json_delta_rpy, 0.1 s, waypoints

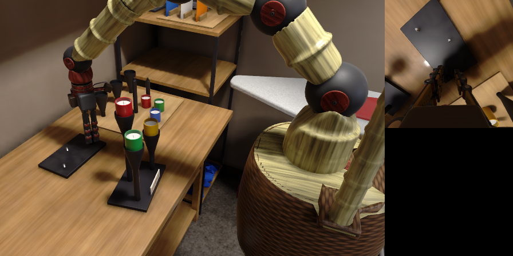R 745 -27 57, -1 1 -100, 78 -62 -1, 28. Base. Camera 141 703 728, 25 -78 -57, -94 -34 5

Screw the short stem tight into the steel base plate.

{"arm": {"position": {"x": 0.6, "y": -0.2, "z": 0.6}, "rotation": {"roll": -0.3, "pitch": -0.3, "yaw": 30.0}}, "base": {"forward": 0.7, "left": -0.3, "turn_left": 0.0}}
